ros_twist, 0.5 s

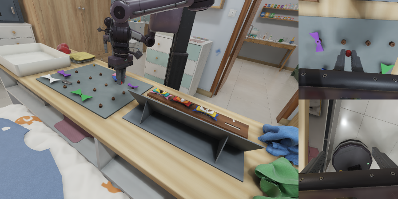R 442 -110 836, 0 0 -100, -26 -96 0, 110. L 265 512 859, 0 0 -100, 58 81 0, 13. Base. Camera 184 1130 1157, -9 -84 -53, -99 3 12

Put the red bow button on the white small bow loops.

right_twist: {linear: {x: 0.000, y: 0.000, z: 0.000}, angular: {x: 0.00, y: 0.00, z: 0.00}}
right_gripper: {position: 0.110}
left_twist: {linear: {x: -0.239, y: 0.041, z: 0.000}, angular: {x: 0.00, y: 0.00, z: 0.00}}
left_gripper: {position: 0.007}
cmd_vel: {linear: {x: 0.000, y: 0.000}, angular: {z: 0.000}}
